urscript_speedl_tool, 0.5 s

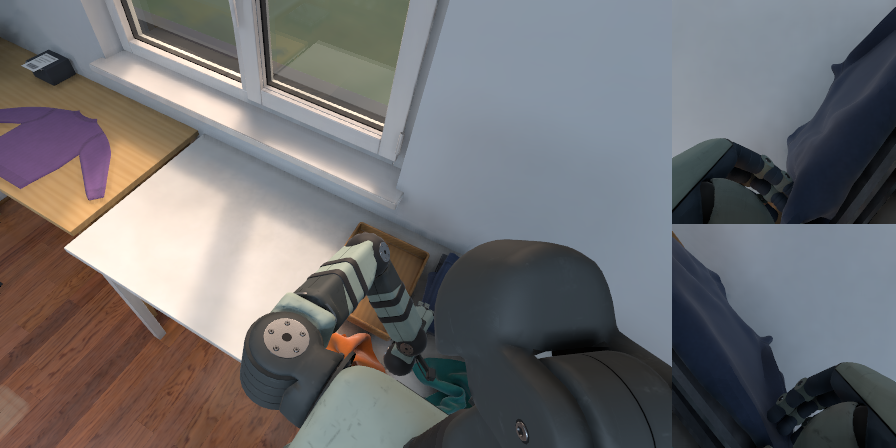R 504 974 302, 24 87 43, 36 -49 79, 19, tips 12 22 105, 17 55 105, 3 54 105, -11 55 102. L 300 973 417, 23 87 44, -48 50 -72, 21, tips 13 -20 105, 17 -53 105, 3 -54 106, -11 -54 102. Base. Camera 1028, 5 80 60, 100 -7 0

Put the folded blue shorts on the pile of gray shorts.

speedl(in_tool([0.001, -0.002, -0.053, 0.00, 0.00, 0.00]), a=5) # right
rq_move(172) # right
set_thumb([-0.001, -0.011, 0.001]) # right
set_index([0.000, 0.012, 0.001]) # right
set_middle([0.000, 0.012, 0.000]) # right
set_ring([0.000, 0.012, 0.000]) # right
speedl(in_tool([0.000, 0.004, -0.051, 0.00, 0.00, 0.00]), a=5) # left
rq_move(153) # left
set_thumb([0.006, -0.005, -0.001]) # left
set_index([0.000, -0.019, -0.001]) # left
set_middle([0.000, -0.017, 0.000]) # left
set_ring([0.000, -0.018, 0.000]) # left
set_base([0.000, 0.000, 0.000])
